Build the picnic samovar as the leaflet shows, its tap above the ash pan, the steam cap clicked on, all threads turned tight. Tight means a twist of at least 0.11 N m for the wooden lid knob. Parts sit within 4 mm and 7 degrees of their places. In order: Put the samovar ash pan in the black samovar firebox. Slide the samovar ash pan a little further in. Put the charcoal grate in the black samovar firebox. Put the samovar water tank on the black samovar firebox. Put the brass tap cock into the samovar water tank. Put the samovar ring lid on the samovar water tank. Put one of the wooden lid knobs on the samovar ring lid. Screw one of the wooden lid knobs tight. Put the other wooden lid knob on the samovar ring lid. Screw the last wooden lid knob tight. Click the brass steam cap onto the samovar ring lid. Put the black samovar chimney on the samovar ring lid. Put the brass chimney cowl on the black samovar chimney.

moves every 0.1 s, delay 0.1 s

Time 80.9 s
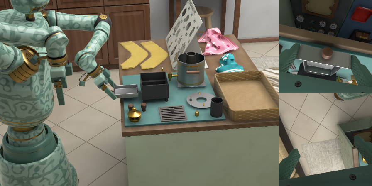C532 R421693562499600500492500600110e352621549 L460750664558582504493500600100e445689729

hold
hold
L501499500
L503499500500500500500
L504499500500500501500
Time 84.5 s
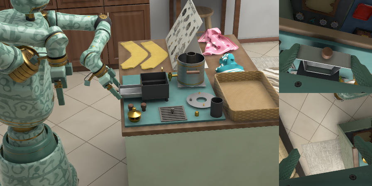C532 R421693562499600500492500600110e352621549 L467750663556582505492499600100e445689730

hold
hold
L509499501
L520499501
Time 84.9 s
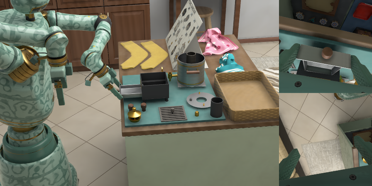C532 R421693562499600500492500600110e352621549 L469750663557582505492499600100e444689731

L527499501
L530499501
L529500502
L524500502
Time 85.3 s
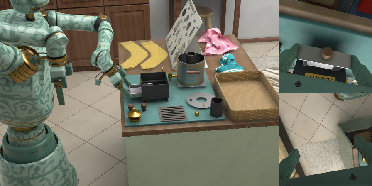C532 R421693562499600500492500600110e352621549 L483750665556582505492499600100e444690732

L518500501
L513500500
L508500500
L504500500
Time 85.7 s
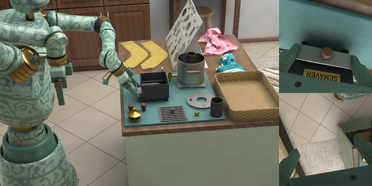C532 R421693562499600500492500600110e352621549 L488750665557582505492499600100e444691732

hold
hold
hold
L499500500500501501510
hold
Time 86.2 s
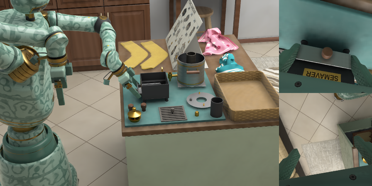C532 R421693562499600500492500600110e352621549 L488750665557582504493499600109e444691732

L499499500500500500500
L500499500
L496499500
L489499500
L487498500
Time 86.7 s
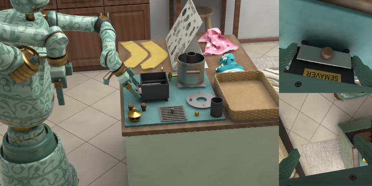C532 R421693562499600500492500600110e352621549 L487750665557582504493499600110e444691732

L489498500
L493499500
hold
hold
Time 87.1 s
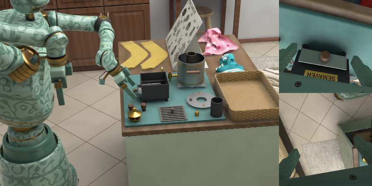C532 R421693562499600500492500600110e352621549 L483749665557582504493500600110e444691732

L500500500500500500475
hold
hold
hold
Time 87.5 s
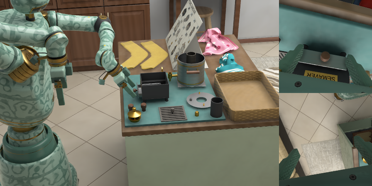C532 R421693562499600500492500600110e352621549 L483750665557582504493500600085e444691732

L501499500
L508499501
L514499501
L513499501
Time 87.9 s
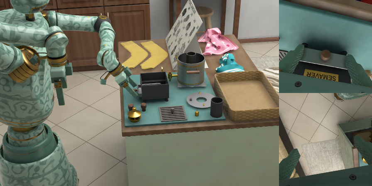C532 R421693562499600500492500600110e352621549 L486750665557582504493499600085e444691732

L510499500
hold
L502499501
hold
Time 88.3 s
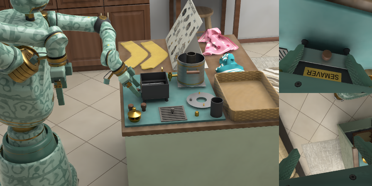C532 R421693562499600500492500600110e352621549 L488749665556583505492500600085e444691732

hold
L495497500
L489493500
L488484500
L492473500
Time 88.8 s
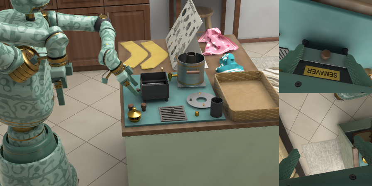C532 R421693562499600500492500600110e352621549 L485746665557582504493500600085e444689733

L497460500e503470501
L501451500
L503456500
L502469500
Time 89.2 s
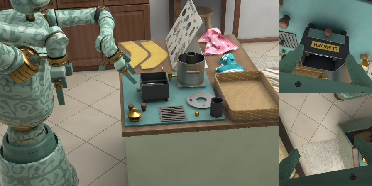C532 R421693562499600500492500600110e352622550 L485726665557582504493500600085e445676734

L501484500
hold
hold
hold
L500499500 B501500497
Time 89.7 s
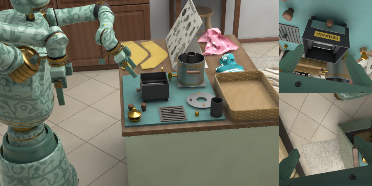C532 R421693562499600500492500600110e352622550 L485723665557582504493500600085e445674734

B505499488
B510498476
B515497465
B519496456
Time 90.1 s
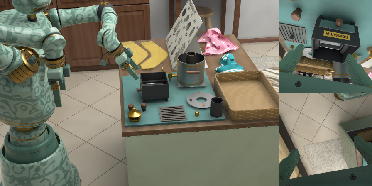C532 R418693556499600500501500600110e349622549 L491723652557582499502500600085e454674726

L500500500 B522495450
B523495447
B523495446
B522495448
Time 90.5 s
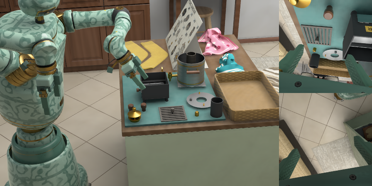C532 R412693545499600500515500599110e342622548 L498723630556582491516500599085e474674706

B519496453
B515497463
B511498474
B506499486
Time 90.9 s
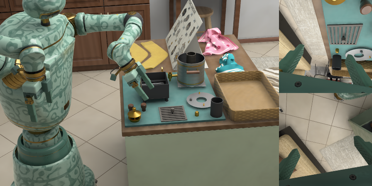C532 R406694537499600500527500596110e337622549 L501723611555582485527500596085e486674690

hold
L499499501500500500500
hold
hold
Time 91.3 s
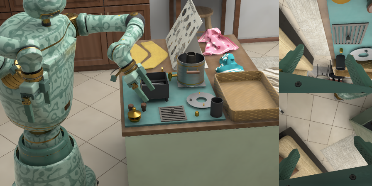C532 R405693537499600500527500596110e336622549 L501723610555582485528500596085e487674689

L508506505501500503500
L518512510502499506460
L530518516503498511460
L538523521504497517470
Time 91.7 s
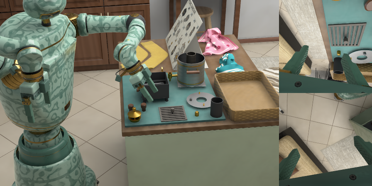C532 R406693537499600500527500596110e336622549 L511730616543590489526499597045e487678693

L540527523506496523500
L537527522506496526500
L528524517505497523500
L519520513504497518500
